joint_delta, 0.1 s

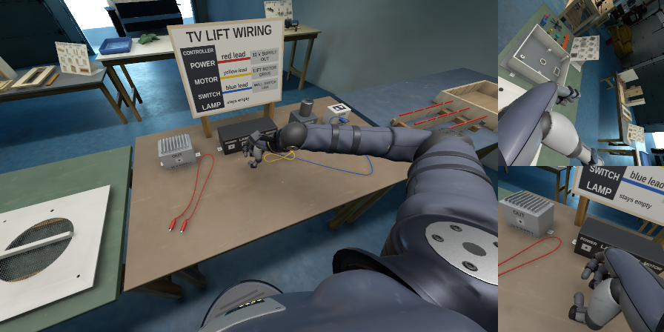R joints 69 65 -82 122 50 -49 75, 514 -179 102, 2 39 -92, 100 0 3, 12, tips 17 28 107, 17 67 108, 6 43 74, -10 40 66, -21 39 59. L joints 29 105 4 133 -127 90 0, 452 470 479, 99 10 -11, 13 -91 40, 96, tips 15 12 123, 21 -106 124, 4 -106 125, -13 -107 122, -28 -104 102. Torso joints 695. Base. Head -22 49. Camera 122 -29 563, 61 -24 -76, -37 -93 0

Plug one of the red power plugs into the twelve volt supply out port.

R504459492488539521423501t500500500i500500500m500500500r500500500l501500500 B500500500
